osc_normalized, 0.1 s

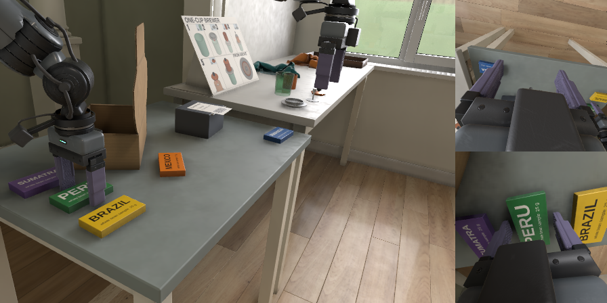R -44 -182 16, 0 0 -100, 100 -3 0, 76. L 280 240 222, 0 0 -100, 0 -100 0, 94. Base. Camera 453 -542 357, -43 81 -39, 87 50 8

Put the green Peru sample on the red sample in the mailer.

[0.002, 0.000, -0.001, 0.000, 0.000, 0.000, -0.61, 0.000, 0.000, 0.000, 0.000, 0.000, 0.000, -1.00, 0.000, 0.000, 0.000]
